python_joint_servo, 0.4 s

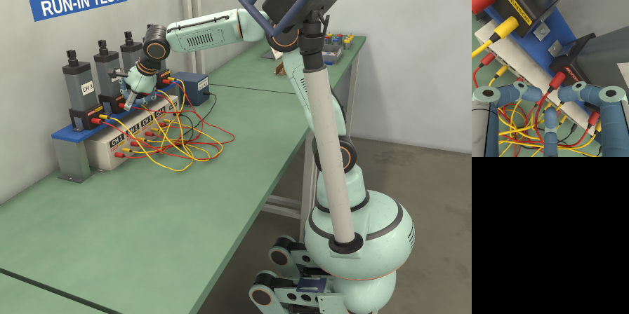R joints -19 5 83 -27 49 101, 611 114 180, 58 -9 -81, 23 -93 27, 25, tips 0 -21 133, 17 10 132, -18 11 132. Torso joints 30. Base. Camera -189 1077 631, 36 -80 -48, -92 -40 -3
arm.servo_j([-0.339, 0.085, 1.449, -0.470, 0.847, 1.770])
arm.gripper.move(0.025)
arm.move_thumb(0.000, -0.021, 0.133)
arm.move_index(0.017, 0.010, 0.132)
arm.move_middle(-0.018, 0.011, 0.132)
torso.move(0.030)
base.move(0.000, 0.000, 0.000)

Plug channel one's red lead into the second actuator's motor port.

arm.servo_j([-0.409, -0.088, 1.564, -0.502, 0.932, 1.814])
arm.gripper.move(0.038)
arm.move_thumb(0.000, -0.030, 0.134)
arm.move_index(0.026, 0.015, 0.134)
arm.move_middle(-0.026, 0.015, 0.135)
